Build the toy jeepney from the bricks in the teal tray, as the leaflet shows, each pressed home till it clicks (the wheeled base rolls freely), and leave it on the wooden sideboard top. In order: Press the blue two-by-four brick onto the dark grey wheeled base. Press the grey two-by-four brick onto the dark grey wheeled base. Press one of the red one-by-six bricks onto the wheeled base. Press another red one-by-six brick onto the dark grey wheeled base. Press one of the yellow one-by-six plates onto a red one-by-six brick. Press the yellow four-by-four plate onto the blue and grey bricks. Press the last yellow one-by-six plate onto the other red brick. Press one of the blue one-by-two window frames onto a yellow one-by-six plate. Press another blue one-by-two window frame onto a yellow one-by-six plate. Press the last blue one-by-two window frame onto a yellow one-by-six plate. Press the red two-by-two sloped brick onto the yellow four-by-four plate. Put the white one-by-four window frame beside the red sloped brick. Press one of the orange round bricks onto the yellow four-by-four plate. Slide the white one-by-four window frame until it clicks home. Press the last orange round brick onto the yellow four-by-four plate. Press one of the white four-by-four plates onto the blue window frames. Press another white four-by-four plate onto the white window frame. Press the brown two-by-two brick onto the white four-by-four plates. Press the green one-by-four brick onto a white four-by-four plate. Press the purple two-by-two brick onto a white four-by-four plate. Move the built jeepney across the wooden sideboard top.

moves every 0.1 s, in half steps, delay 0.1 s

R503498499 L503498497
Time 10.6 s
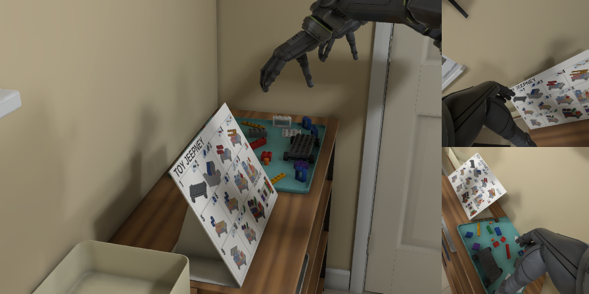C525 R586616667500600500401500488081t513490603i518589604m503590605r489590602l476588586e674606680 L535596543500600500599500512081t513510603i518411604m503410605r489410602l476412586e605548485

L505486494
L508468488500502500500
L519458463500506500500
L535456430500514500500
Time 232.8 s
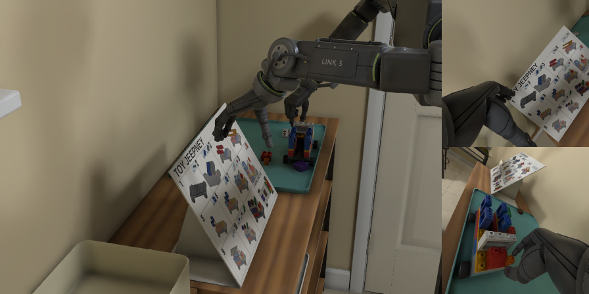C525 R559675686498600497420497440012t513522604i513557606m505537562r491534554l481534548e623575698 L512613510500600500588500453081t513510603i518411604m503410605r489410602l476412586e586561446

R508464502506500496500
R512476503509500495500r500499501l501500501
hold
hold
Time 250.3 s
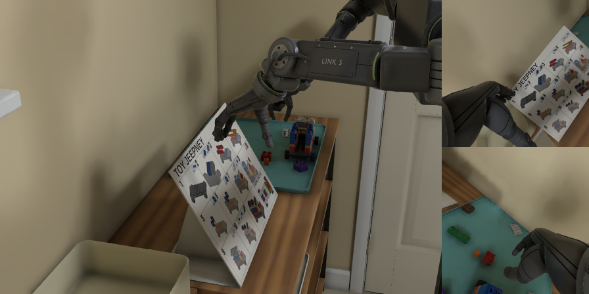C525 R541663660500600500407501537014t512521605i513558605m505537562r491533555l482533550e612577697 L512613510500600500588500453081t513510603i518411604m503410605r489410602l476412586e585560446

R456584447502508501500e399556460
R476592467e425554461
R489586482501502503500e448550465
R497570492499502502500e470538475
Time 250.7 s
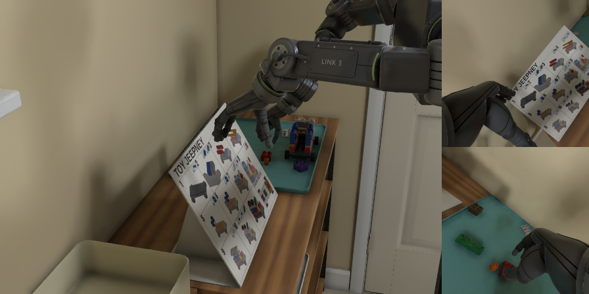C525 R533677651501600500409500541014t512521605i513558605m505537562r491533555l482533550e594587691 L512613510500600500588500453081t513510603i518411604m503410605r489410602l476412586e586560446

R501550498
R502528501
R502512501
hold
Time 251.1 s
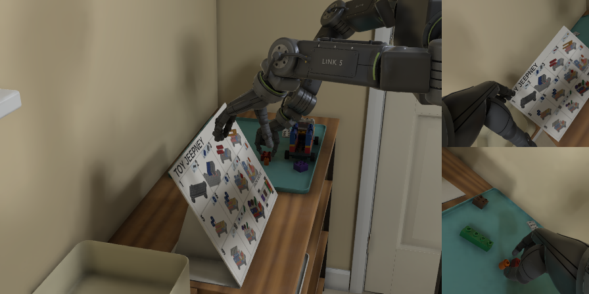C525 R533686651500600500409500542014t512521605i513558605m505537562r491533555l482533550e589593687 L512613510500600500588500453081t513510603i518411604m503410605r489410602l476412586e586560446

hold
hold
R502510501
R501520503
R501526503
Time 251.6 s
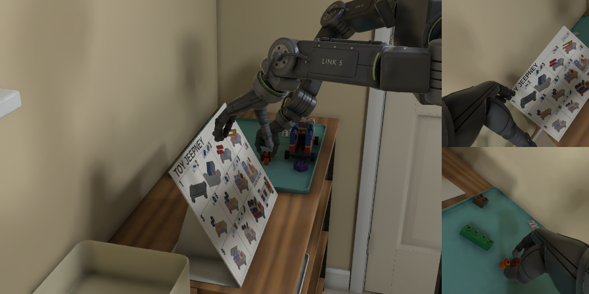C525 R533687651500600500409500542014t512521605i513558605m505537562r491533555l482533550e589593687 L512613510500600500588500453081t513510603i518411604m503410605r489410602l476412586e586560446

R501524503
hold
R502506501
hold
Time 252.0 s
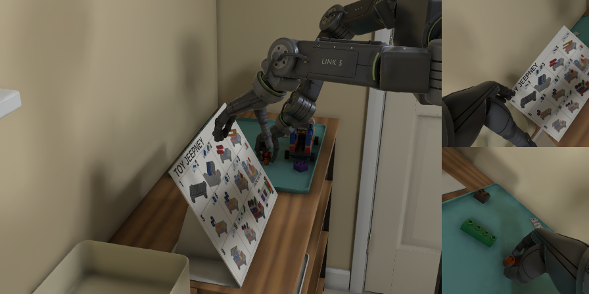C525 R533691651500600500409500542014t512521605i513558605m505537562r491533555l482533550e589596686 L512613510500600500588500453081t513510603i518411604m503410605r489410602l476412586e586560446

hold
Rt500507500i500496500
hold
Ri500496500
Rt500505500i500496500
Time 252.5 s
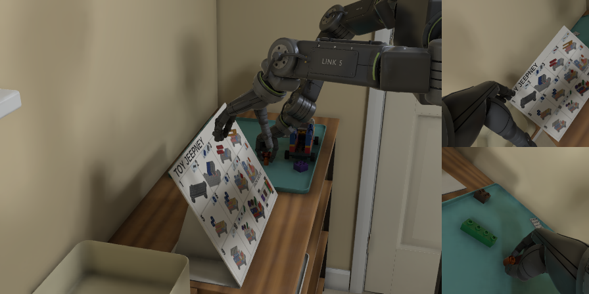C525 R533691651500600500409500542007t513526605i513555605m505537562r491533555l482533550e589596686 L512613510500600500588500453081t513510603i518411604m503410605r489410602l476412586e586560446

Rt500505500i500496500
Rt500501500i500499500
Rt501505498i501495498m500500499r500501499l500500499
Rt501507497i501493497m500500497r500500497l501500498
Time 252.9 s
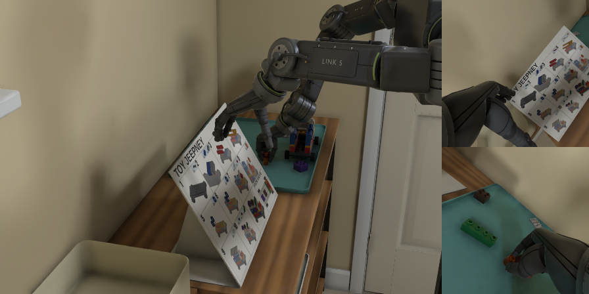C525 R533691651500600500409500542005t512528605i513554606m505537562r491533555l482533550e589596686 L512613510500600500588500453081t513510603i518411604m503410605r489410602l476412586e586560446

R503490499t501509497i501492498
R503472499500502500500m500500497r500500498l501500498
R502444501m500500497r500500498l500500498
R502418501500504500500i501492498r500500498
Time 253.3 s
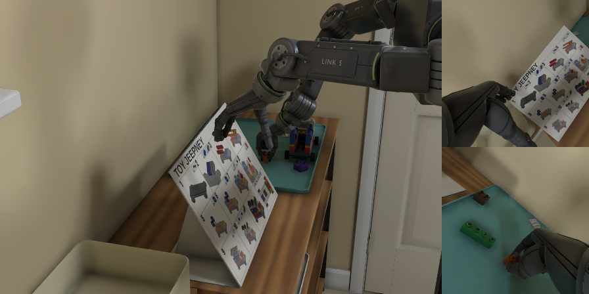C525 R533688651500600500410500543003t513529604i513553605m505537559r492533552l482533547e589595686 L512613510500600500588500453081t513510603i518411604m503410605r489410602l476412586e586560446

R506398505500506500500m500500497r500500498l500500498e527450528
R515386511500508500500e537444530
R529390527500514500500e553442533
R548402544500522500500m500500498r500501499l500501499
